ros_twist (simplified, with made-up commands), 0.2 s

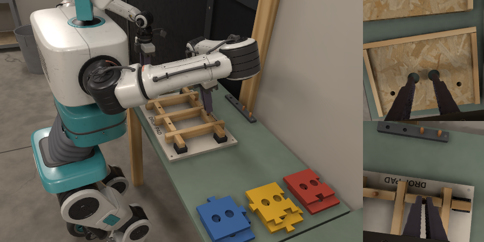R 455 -104 73, 26 -3 -97, -11 -99 0, 8. L 376 300 33, 0 0 -100, -6 -100 0, 37. Base. Camera -125 -842 707, 42 68 -60, 87 -50 5

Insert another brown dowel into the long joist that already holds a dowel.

right_twist: {linear: {x: 0.001, y: 0.001, z: -0.032}, angular: {x: 0.00, y: 0.00, z: 0.00}}
right_gripper: {position: 0.000}
left_twist: {linear: {x: 0.000, y: 0.000, z: 0.000}, angular: {x: 0.00, y: 0.00, z: 0.00}}
left_gripper: {position: 0.037}
cmd_vel: {linear: {x: 0.000, y: 0.000}, angular: {z: 0.00}}
